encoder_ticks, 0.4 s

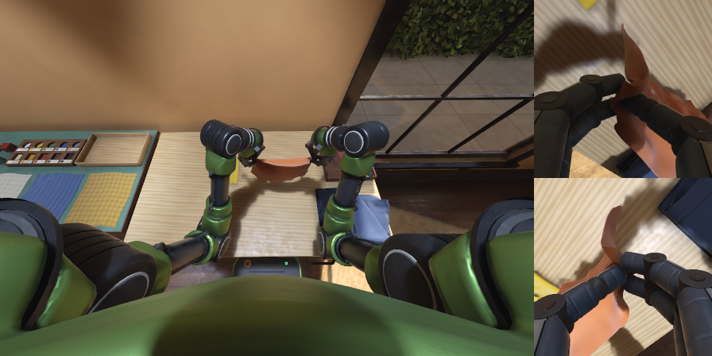R joints 0 10 144 29 -109 154, 459 -173 1097, 19 0 -98, -71 -69 -14, 0, tips 0 -6 142, 12 6 144, -12 7 145. L joints -22 11 139 15 -104 159, 460 49 1088, 18 0 -98, 64 -76 12, 0, tips 0 5 142, 12 -6 145, -12 -7 145. Torso joints 638. Base. Head 0 62. Camera 98 -1 1625, 47 0 -88, 0 -100 0
2053,2157,3691,2375,804,3797,0,0,-6,142,12,6,144,-12,7,145,1800,2179,3629,2217,866,3862,0,0,5,142,12,-6,145,-12,-7,145,638,0,0,2048,2047,2753

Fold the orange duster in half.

2053,2156,3691,2375,804,3797,0,0,3,138,12,-1,141,-12,-1,141,1800,2179,3629,2217,866,3862,0,0,-3,138,12,2,141,-12,0,141,638,0,0,2048,2047,2753
